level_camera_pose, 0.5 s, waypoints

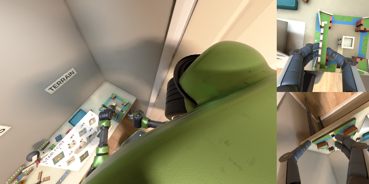R -49 891 258, -46 82 34, -81 -22 -55, 63, tips 0 -41 146, 12 40 147, -12 40 147. L -280 880 277, -35 92 18, 51 3 86, 13, tips 0 15 145, 12 -15 146, -12 -15 146. Base. Camera 1809, 0 87 49, 100 0 0
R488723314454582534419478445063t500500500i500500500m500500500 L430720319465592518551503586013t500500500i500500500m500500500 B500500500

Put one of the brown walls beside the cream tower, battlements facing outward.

R488723314454582534420478445063 L428727323457587523550503586000t500492497i500508497m500508497
